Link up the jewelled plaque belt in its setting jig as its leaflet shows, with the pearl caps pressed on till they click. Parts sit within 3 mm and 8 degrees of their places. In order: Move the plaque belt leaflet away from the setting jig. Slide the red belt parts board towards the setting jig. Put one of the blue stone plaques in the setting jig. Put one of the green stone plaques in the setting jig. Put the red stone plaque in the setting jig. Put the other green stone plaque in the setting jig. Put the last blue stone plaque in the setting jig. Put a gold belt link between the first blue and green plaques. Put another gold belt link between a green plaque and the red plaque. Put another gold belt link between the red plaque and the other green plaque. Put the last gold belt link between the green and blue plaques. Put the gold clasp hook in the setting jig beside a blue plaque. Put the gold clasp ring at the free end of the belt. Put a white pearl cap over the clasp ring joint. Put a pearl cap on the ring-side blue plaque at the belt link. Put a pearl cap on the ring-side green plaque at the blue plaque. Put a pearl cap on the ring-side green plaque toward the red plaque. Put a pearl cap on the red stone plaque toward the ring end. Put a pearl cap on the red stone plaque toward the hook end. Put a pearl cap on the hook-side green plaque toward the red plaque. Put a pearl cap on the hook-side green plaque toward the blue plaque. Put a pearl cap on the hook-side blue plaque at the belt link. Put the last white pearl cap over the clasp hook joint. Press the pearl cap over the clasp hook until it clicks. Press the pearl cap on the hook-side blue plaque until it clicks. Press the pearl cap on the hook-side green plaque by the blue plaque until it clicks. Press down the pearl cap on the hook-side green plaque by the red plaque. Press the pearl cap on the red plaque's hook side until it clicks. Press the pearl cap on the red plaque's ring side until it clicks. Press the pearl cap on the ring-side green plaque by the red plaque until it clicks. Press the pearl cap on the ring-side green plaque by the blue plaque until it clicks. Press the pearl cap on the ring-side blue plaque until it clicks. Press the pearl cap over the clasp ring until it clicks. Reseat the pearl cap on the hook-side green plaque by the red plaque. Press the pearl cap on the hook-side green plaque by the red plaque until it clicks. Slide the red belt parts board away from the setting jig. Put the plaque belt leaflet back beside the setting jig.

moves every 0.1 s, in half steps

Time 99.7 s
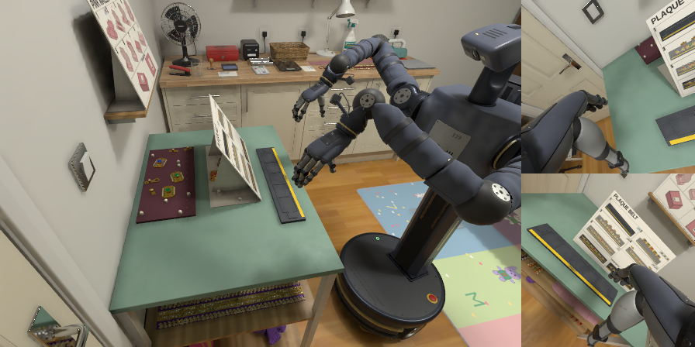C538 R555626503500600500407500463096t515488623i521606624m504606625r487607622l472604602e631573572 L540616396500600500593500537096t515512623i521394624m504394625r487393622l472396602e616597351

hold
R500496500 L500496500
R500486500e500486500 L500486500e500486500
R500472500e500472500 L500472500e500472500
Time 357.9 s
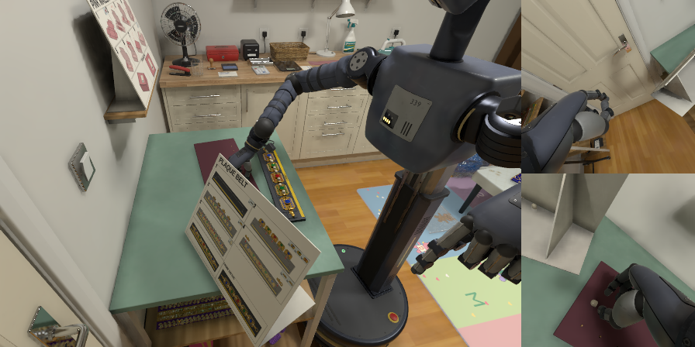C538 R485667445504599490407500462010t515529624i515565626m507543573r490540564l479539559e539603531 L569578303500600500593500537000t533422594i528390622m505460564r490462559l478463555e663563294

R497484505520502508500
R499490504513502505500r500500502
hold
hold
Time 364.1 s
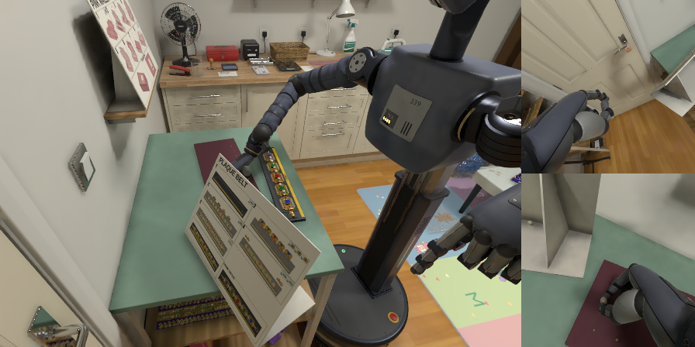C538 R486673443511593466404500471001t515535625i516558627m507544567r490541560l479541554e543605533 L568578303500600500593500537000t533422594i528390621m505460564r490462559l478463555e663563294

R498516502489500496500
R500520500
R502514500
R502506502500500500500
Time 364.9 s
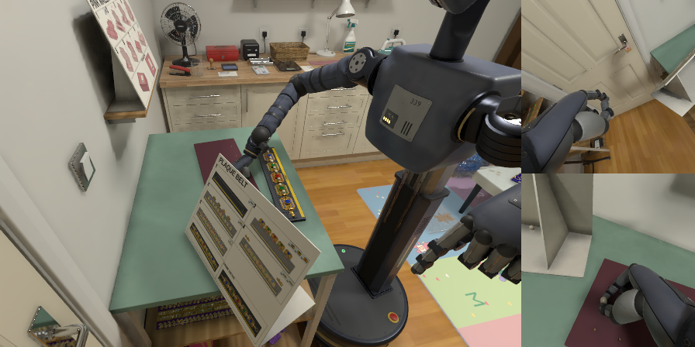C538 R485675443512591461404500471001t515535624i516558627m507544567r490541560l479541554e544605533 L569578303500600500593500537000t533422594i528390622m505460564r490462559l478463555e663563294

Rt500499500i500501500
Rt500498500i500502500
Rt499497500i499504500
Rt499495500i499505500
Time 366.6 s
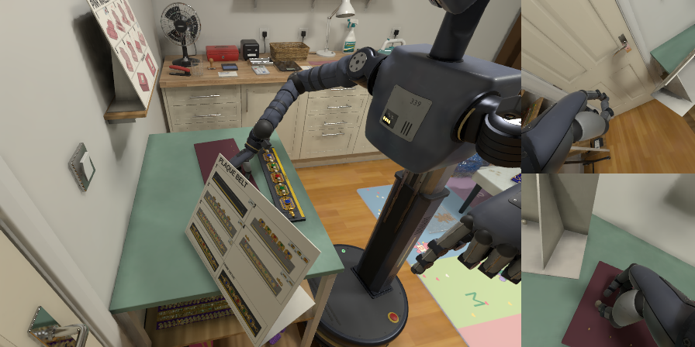C538 R485668445507597476403500474007t515531624i515564625m506542571r490541564l479540557e542603533 L569578303500600500593500537000t533422594i528390622m505460564r490462559l478463555e663563294

R499482504532508507500m500500502r499500502l500500502
R499482504530506508500t500499500
R501486504524504507500m500501501r500499501
R498490502517504504500m500501501l500499501
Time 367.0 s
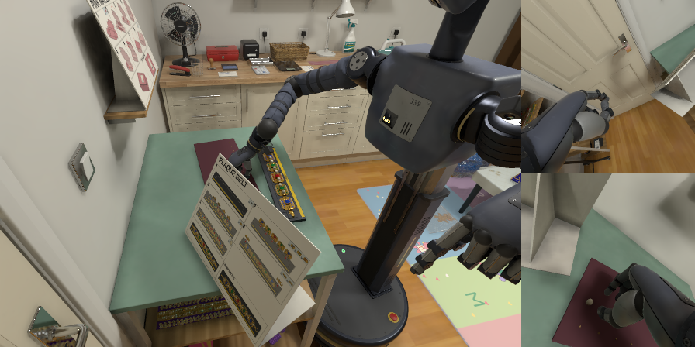C538 R485665447501600496402500479010t515529625i515566626m506542573r490541566l479540559e538606529 L568578303500600500593500537000t533422594i528390621m505460564r490462559l478463555e663563294

R500494502509502502500m500501501
Rm500501501
hold
R500502500
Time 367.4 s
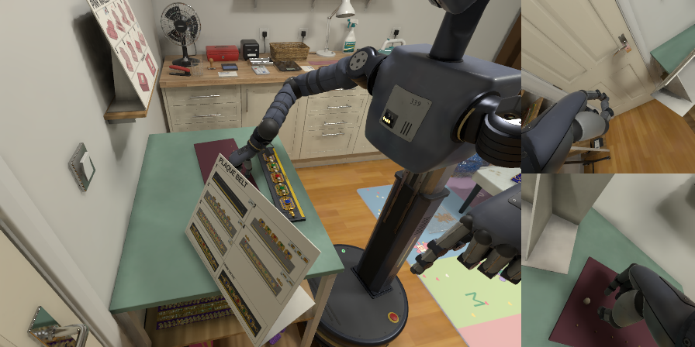C538 R485664447500600500402500480011t515529625i515566626m507543574r490540566l478539559e538606528 L568578303500600500593500537000t533422594i528390621m505460564r490462559l478463555e663563294

R500504498
R502518489
R504534481
R503540479
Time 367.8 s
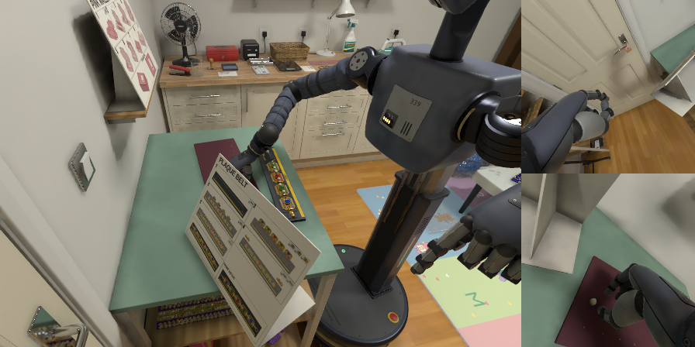C538 R485669444500600500402500480011t515529625i515566626m507544574r490540566l478539559e538609526 L568578303500600500593500537000t533422594i528390622m505460564r490462559l478463555e663563294

R503538485
R502534491
R502528498
R500514500
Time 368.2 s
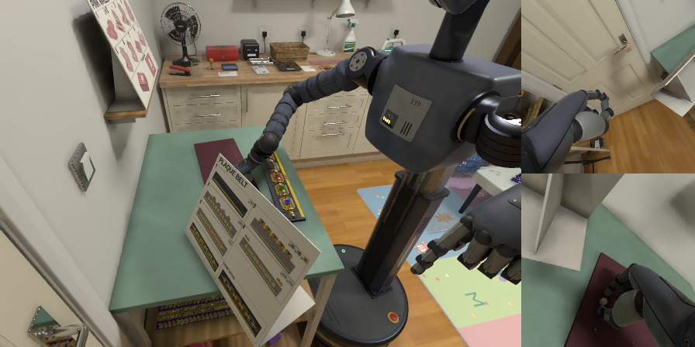C538 R485675443500600500402500480011t515529625i515566626m507544574r490540566l478539559e538613523 L568578303500600500593500537000t533422594i528390621m505460564r490462559l478463555e663563294

R500504500
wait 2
Rt500506500i500494500
hold
Ri501493500
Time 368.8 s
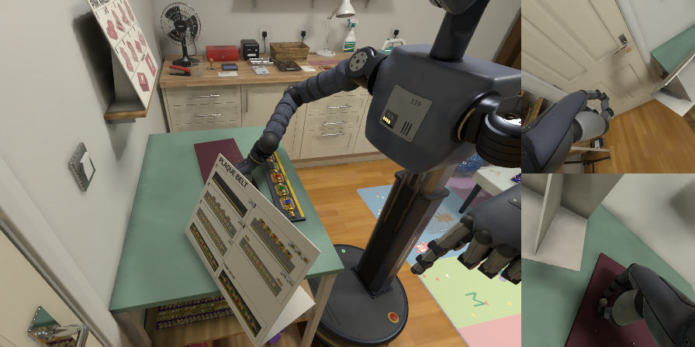C538 R485675442500600500402500480006t515533625i515564626m507544574r490540566l478539559e538613523 L568578303500600500593500537000t533422594i528390621m505460564r490462559l478463555e663563294

Rt500505500i501491499
Rt500505500i501490499
Rt500505500i501490499
Rt500503499i501492498
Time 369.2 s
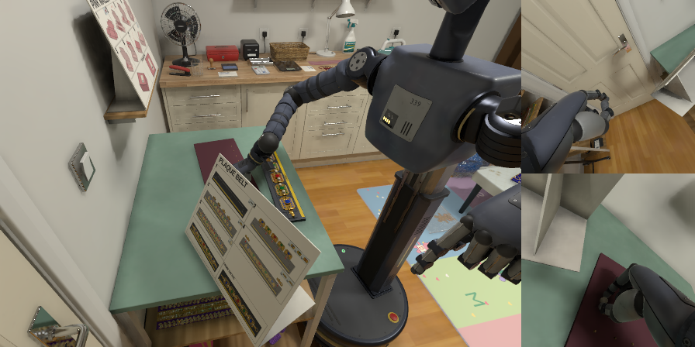C538 R485675442499600500402499480001t515536625i515560627m507544574r490540566l478539559e538613523 L569578303500600500593500537000t533422594i528390621m505460564r490462559l478463555e663563294

Rt501508497i502488496m500500498r500500498l501500498
Rt502512495i503485494m500500497r500500497
Rm500500497l501500497
R502490502t501514496i502485495m500500497r500500497
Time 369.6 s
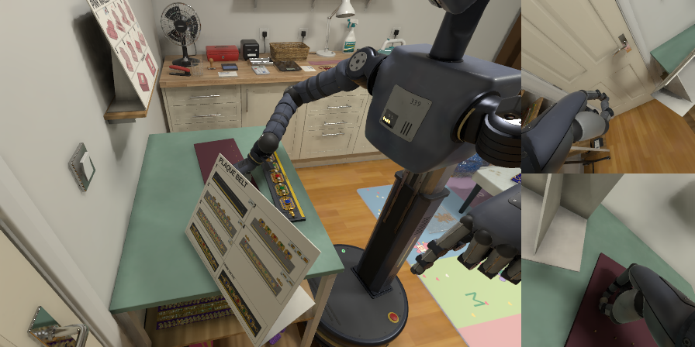C538 R485675442500600500402500480000t515536624i516558626m507544571r490540564l479539557e538613523 L568578303500600500593500537000t533422594i528390621m505460564r490462559l478463555e663563294

R502464500i502485495m500500497r500500497l501500497
R516446497t501513496m500500497r500500497e490476510
R547450492
R577466489m500500497r500500497l500500498
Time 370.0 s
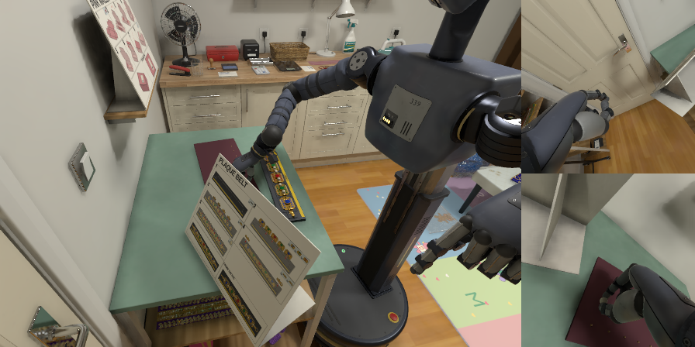C538 R488668442500600500402500480000t515536625i516558626m507544568r491540561l480539555e537610525 L568578303500600500593500537000t533422594i528390622m505460564r490462559l478463555e663563294

R595484487
R603498483
R604502481m500500497r499501498l500501499
R603504483
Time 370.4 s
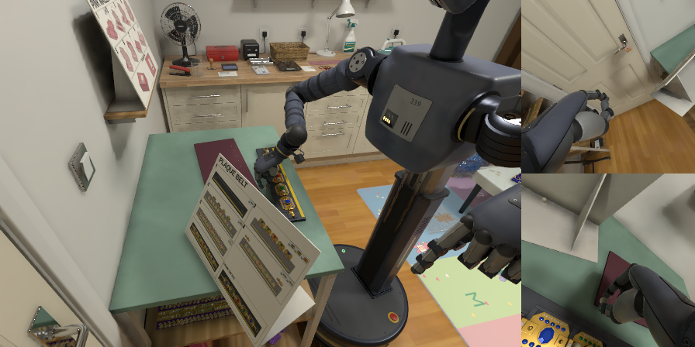C538 R508665439500600500402500480000t515536625i516558626m507544566r491540558l479539553e542614525 L569578303500600500593500537000t533422594i528390622m505460564r490462559l478463555e663563294

R599506484e519534484
R579516488t502514495m500501499r500501499l500501499
R547530492
R522532497
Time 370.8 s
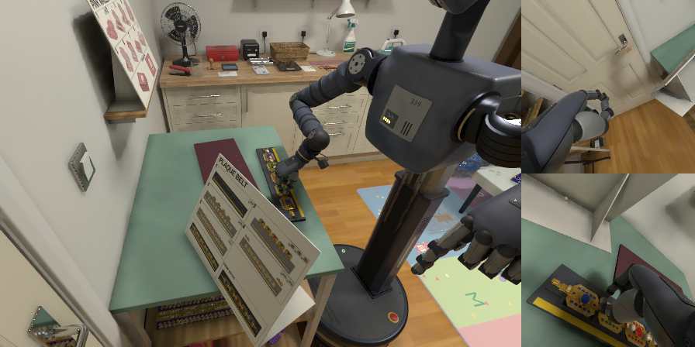C538 R527668436500600500402500480001t515536625i516558626m507545563r490541557l478541551e546621522 L569578303500600500593500537000t533422594i528390622m505460564r490462559l478463555e663563294

R506518499t502514496r500502499l500501499
hold
hold
hold
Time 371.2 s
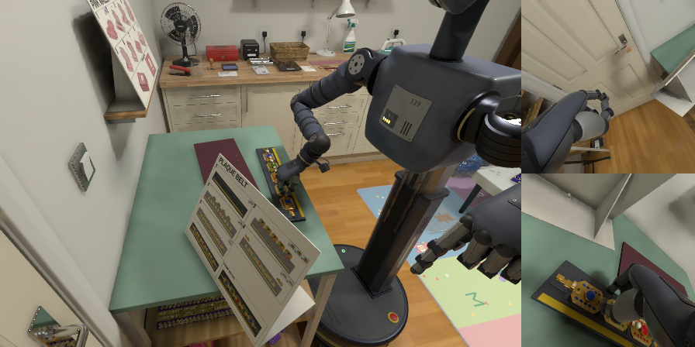C538 R528670436500600500402500480001t515536625i516558626m507545563r490543556l478542551e547622522 L568578303500600500593500537000t533422594i528390622m505460564r490462559l478463555e663563294

R498502498
R498504498
R498506498
R500506498
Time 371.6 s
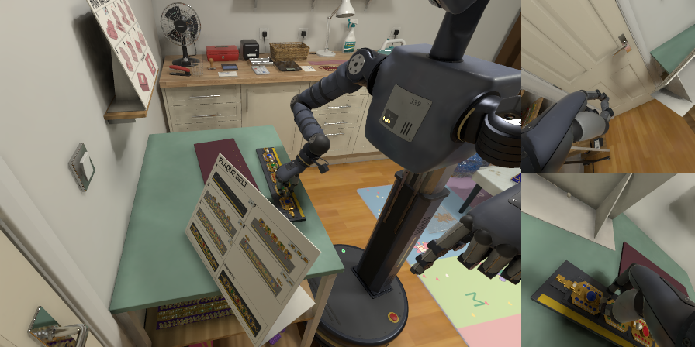C538 R528671435500600500402500480001t515536625i516558626m507545563r490543556l478542551e547622522 L568578303500600500593500537000t533422594i528390621m505460564r490462559l478463555e663563294

R500508500
R502510500
hold
hold
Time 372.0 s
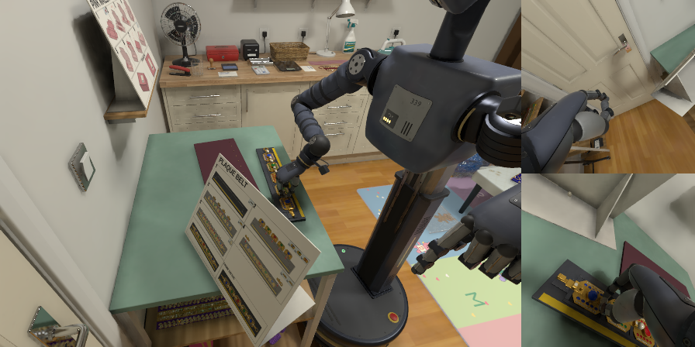C538 R528672435500600500402500480001t515535625i516558626m507545563r490543556l478542551e547622522 L569578303500600500593500537000t533422594i528390622m505460564r490462559l478463555e663563294

hold
hold
Rt502511497i502490497
R498500500t501504499i501497499
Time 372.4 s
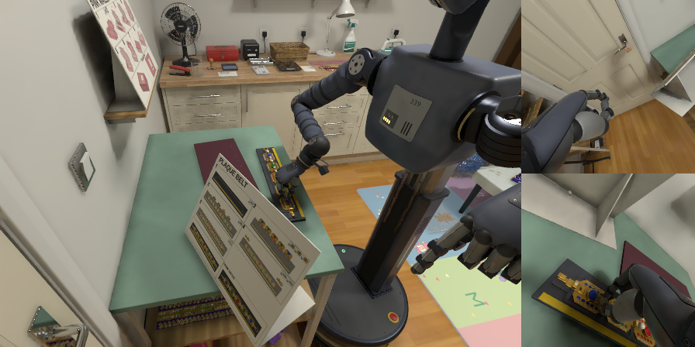C538 R528673435500600500402500480001t515535625i516557626m507545563r490543556l478542551e547622522 L569578303500600500593500537000t533422594i528390621m505460564r490462559l478463555e663563294

Rt500499500i500501500
Rt500498500i499502500
Rt500497500i499503500
Rt500496500i499504500
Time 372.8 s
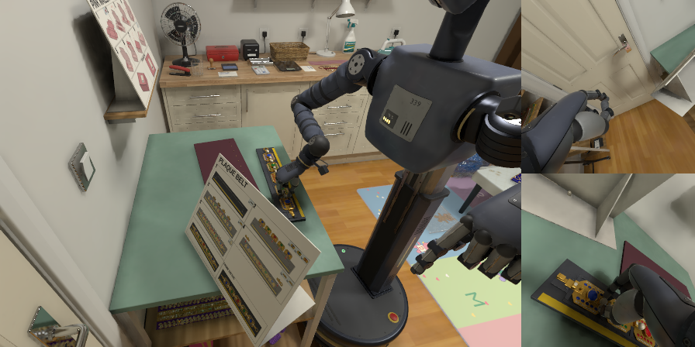C538 R528673435500600500402500480005t515532625i515560626m507545563r490543556l478542551e547622522 L568578303500600500593500537000t533422594i528390622m505460564r490462559l478463555e663563294

Rt500493499i499507499m500498503r500500503l500498504
Rt500496499m500499503r500499504l500499503
Ri500503499m500499508r500498507l501498506
Rt500501500r500499504l501499502
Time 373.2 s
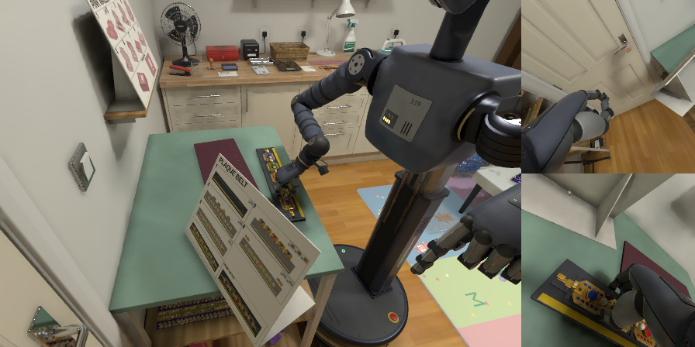C538 R528673435500600500402500480012t515527624i515566625m507543569r490541561l478540555e547622522 L568578303500600500593500537000t533422594i528390621m505460564r490462559l478463555e663563294

R500496500m499500504r500501503l500500502
R500482500m499500502r500500502l500500502
R500466500m500500502l500500503
R500462500m500500502l500500502
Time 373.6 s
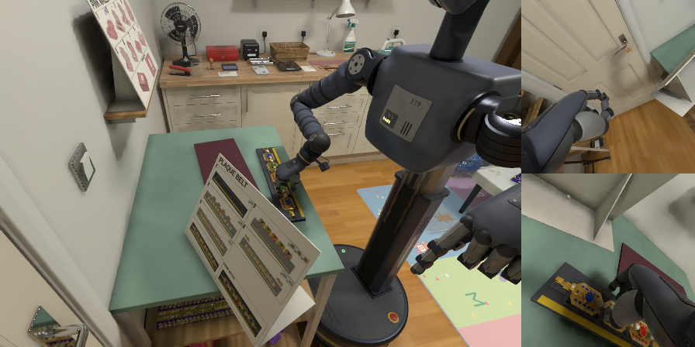C538 R528668435500600500402500480011t515528625i515566625m506543572r490541564l478540558e547622522 L568578303500600500593500537000t533422594i528390622m505460564r490462559l478463555e663563294

R500466500m500500502r500500502l500500502
R500480500r500500502
Rr500499501
Rr500499501
hold
Rt501500500
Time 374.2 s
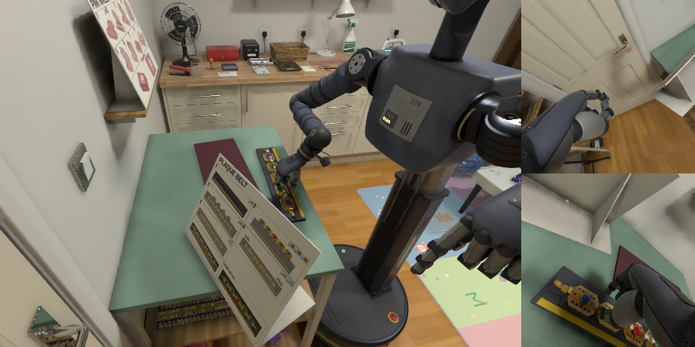C538 R528664435500600500402500480011t515528625i515566625m506543574r490540566l478540560e546621521 L568578303500600500593500537000t533422594i528390622m505460564r490462559l478463555e663563294

Rt515506500i500508501m500500506r500500501
Rt539523492i500536498m498511532r499499515l501499506
Rt549542477i506563484m497553551r496525547l497507529
Rt536555461i507560476m496597530r493577547l487543544
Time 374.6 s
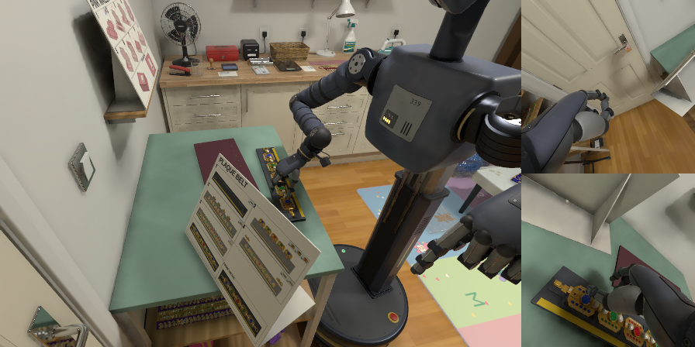C538 R528664435500600500402500480021t561557612i518614619m503570620r489548601l480541579e546621521 L568578303500600500593500537000t533422594i528390621m505460564r490462559l478463555e663563294

Rt504556456i509540476m500598495r493598518l478575524
Rt494535470i507519484r496576488l484571499
Rt490517486i505505496m502512492l494535489
Rt494504499i503496504m501492506r500509492l499511493
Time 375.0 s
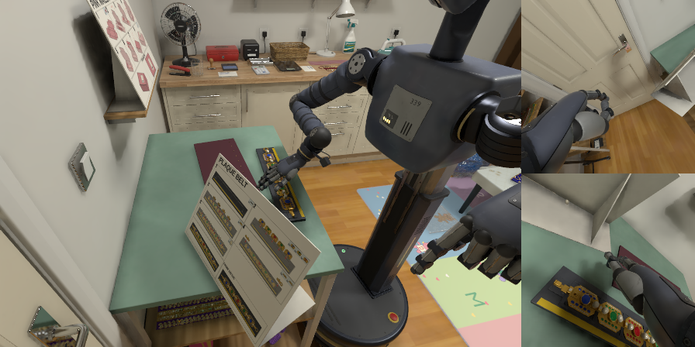C538 R528664435500600500402500480028t561601575i526641600m504647608r483639603l459614593e546621521 L568578303500600500593500537000t533422594i528390621m505460564r490462559l478463555e663563294

Rt494494510i502489510m500448521r501478513l501494504
Rt488486516i502479516m501406496r505424512l507461512
Rt480480516i502476516m501407456r507400474l517426491
Rt479483509m500444442r506427445l516433462
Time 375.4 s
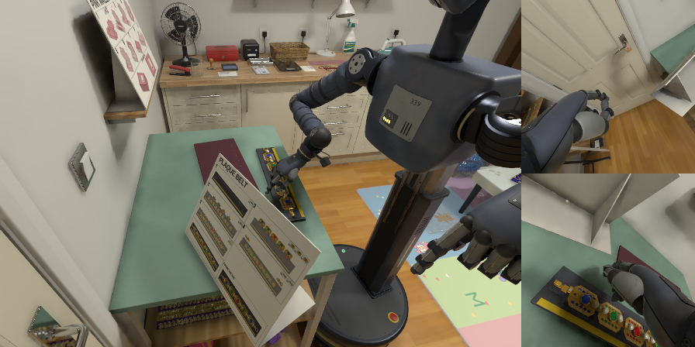C538 R528664435500600500402500480000t547589591i529621616m505554607r487565614l462572604e546621521 L568578303500600500593500537000t533422594i528390622m505460564r490462559l478463555e663563294

Rt486490504i500489506m500485461r503473445l517465451
Rt494495502i500495502l506495471
Rt499498500m500500493l501500491
R502500498500498500500m500501495l500501496
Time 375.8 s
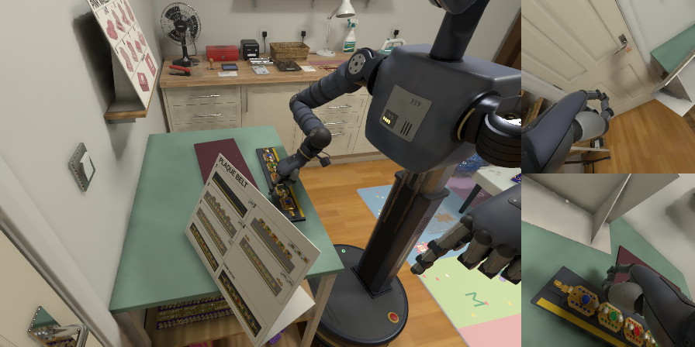C538 R528664435500600500402500480000t533579594i529610621m505540566r490538559l478537557e546621521 L568578303500600500593500537000t533422594i528390622m505460564r490462559l478463555e663563294

R500500482497494505500t500499500l500500497
R500502461494486512500l500500498e493512479
R499508441494480518500t499499500e491520467
R498510429492476520500
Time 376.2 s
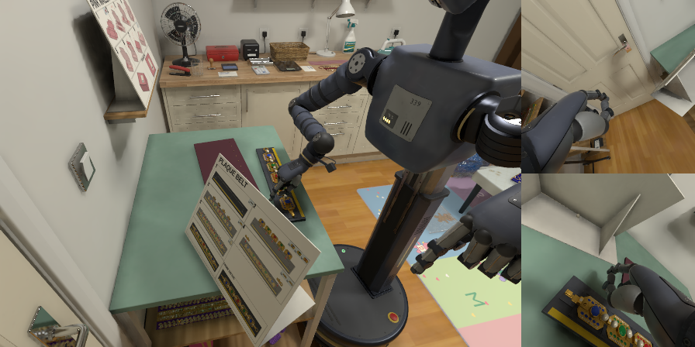C538 R527665426491599496405490469000t533578594i529610621m505540564r491538559l478537555e544624517 L568578303500600500593500537000t533422594i528390622m505460564r490462559l478463555e663563294

R499512422489474523500
R499512422489472523500
R499512422489472523500
R495512423489474523500e492514463
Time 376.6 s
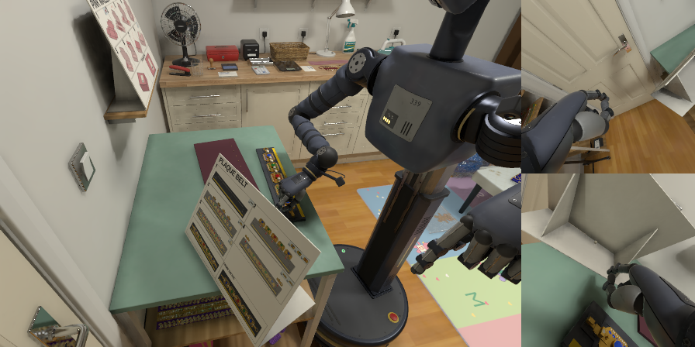C538 R526668409476596485417472453000t532578594i529610621m505540564r491538559l478537555e544629509 L568578303500600500593500537000t533422594i528390621m505460564r490462559l478463555e663563294

R484512428490478519500
R466512432493484514500
R450512440495492507500
R434510445
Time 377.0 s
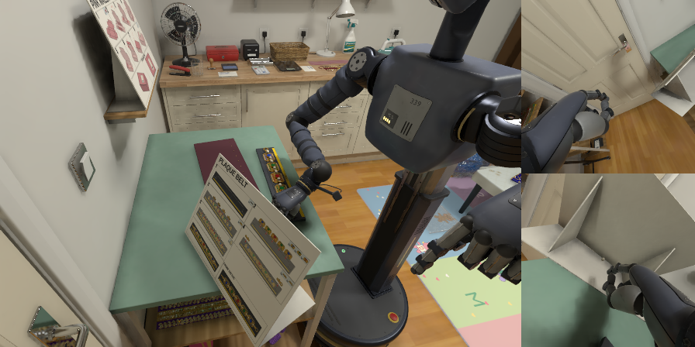C538 R520670396470593479424463446000t532578594i529610621m505540564r491538559l478537555e541631500 L568578303500600500593500537000t533422594i528390622m505460564r490462559l478463555e663562294

R429510450e469494454
R430510452e467490454
R439508458
R454506469
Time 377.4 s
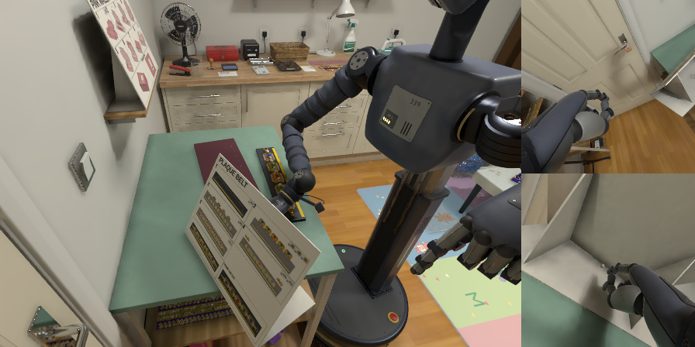C538 R505672385470593479424463446000t532578594i529610621m505540564r491538559l478537555e535630490 L568578303500600500593500537000t533422594i528390621m505460564r490462559l478463555e663563294

R476502485
R493500495
hold
hold
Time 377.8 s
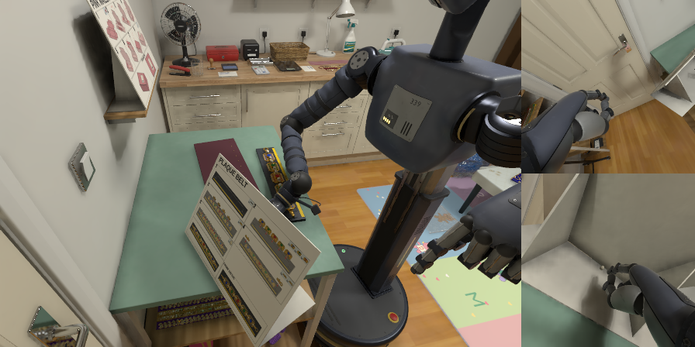C538 R502673383470593479424463446000t532578594i529610621m505540564r491538559l478537555e534629488 L568578303500600500593500537000t533422594i528390622m505460564r490462559l478463555e663563294

R485510481
R470518459
R461522445500498500500
R457524444e489496441
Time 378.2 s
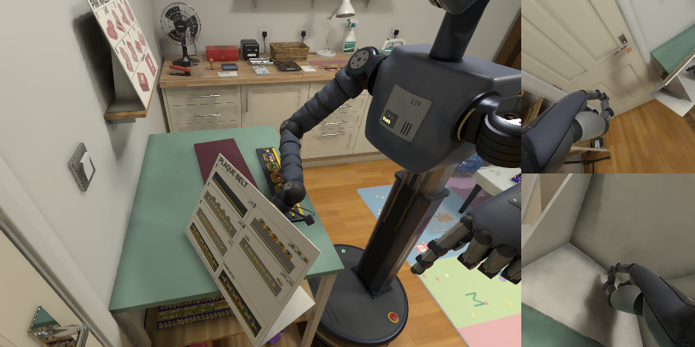C538 R496677375470593479424463446000t532578594i529610621m505540564r491538559l478537555e534630481 L568578303500600500593500537000t533422594i528390622m505460564r490462559l478463555e663563294

R459520454e490492447
R464516469e493494461
R473516481
R479516486
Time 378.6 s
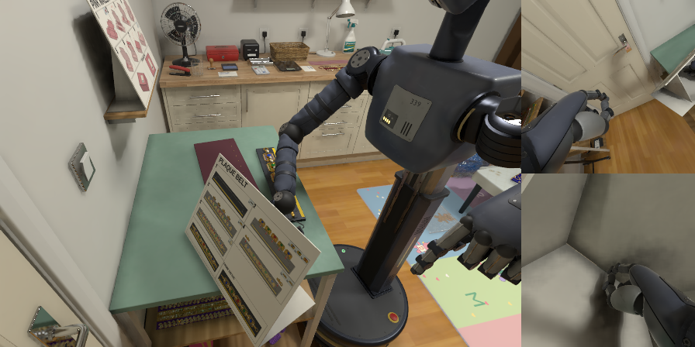C538 R489681368470593478424463446000t532578594i529610621m505540564r491538559l478537555e532629471 L568578303500600500593500537000t533422594i528390621m505460564r490462559l478463555e663563294

R483514487
R483516489
R485514495
R486510503
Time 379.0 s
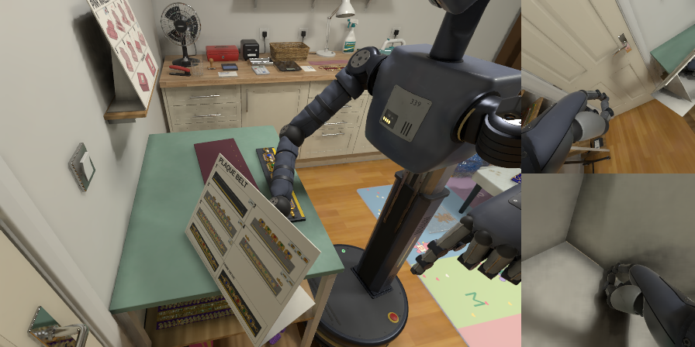C538 R485684366470593478425463446000t532578594i529609621m505540564r491538559l478537555e533629468 L568578302500600500593500537000t533422594i528390622m505460564r490462559l478463555e663563294

R488506511
R489502515
R489500515
R491500514
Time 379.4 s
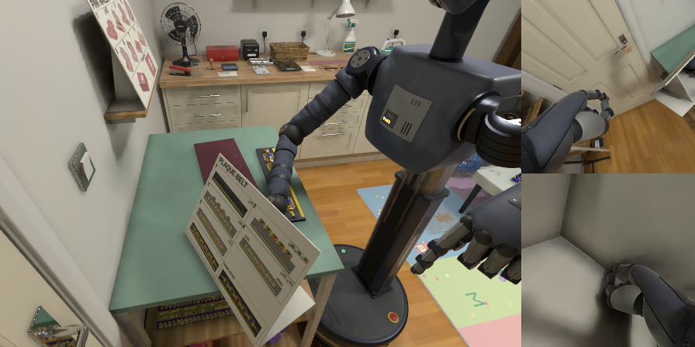C538 R483684369470593478425463446000t532578594i529609621m505540564r491538559l478537555e532629470 L568578303500600500593500537000t533422594i528390621m505460564r490462559l478463555e663563294

R499500513i499501500
R507500513
R513500511
R515500511
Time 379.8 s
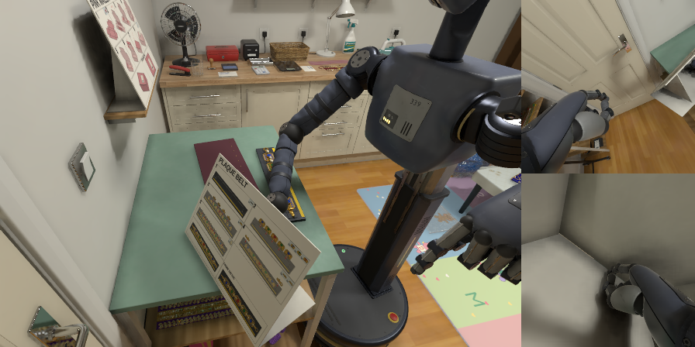C538 R485684371470593478425463446000t532578594i528610621m505540564r491538559l478537555e532629473 L568578303500600500593500537000t533422594i528390622m505460564r490462559l478463555e663563294

R517500511
R517500513e501500514
R517500513e499500515
R517500513
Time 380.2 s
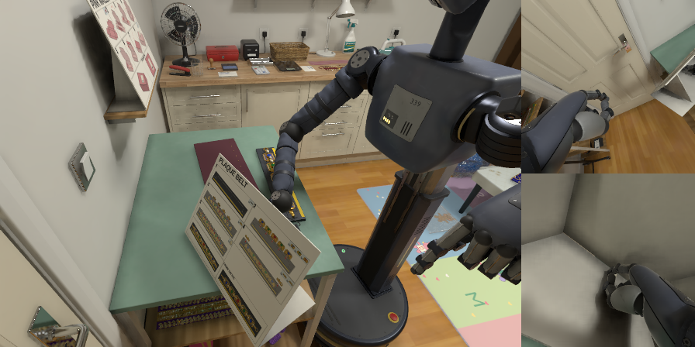C538 R488684374470593478425463446000t532578594i528610621m505540564r491538559l478537555e533630476 L568578303500600500593500537000t533422594i528390622m505460564r490462559l478463555e663563294

R517500513
R515498511
R510496506
R502488502
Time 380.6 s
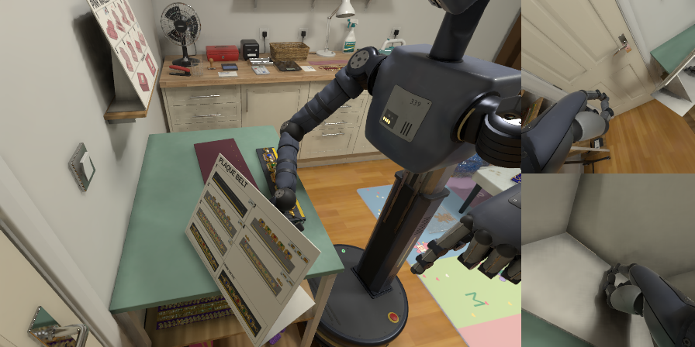C538 R491684376470593478424463446000t532578594i528610621m505540564r491538559l478537555e534630478 L568578303500600500593500537000t533422594i528390622m505460564r490462559l478463555e663563294

R505476503
R512466508
R529468520
R543472529e504498536
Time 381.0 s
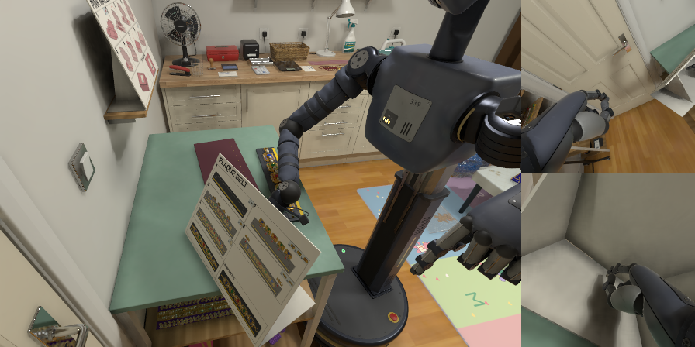C538 R494678378470593478425463446000t532578594i528610621m505540564r491538559l478537555e533630482 L568578302500600500593500537000t533422594i528390621m505460564r490462559l478463555e663563294

R551474536e507498539
R551474534e508500537
R548480530e511502532
R538484524e510502525
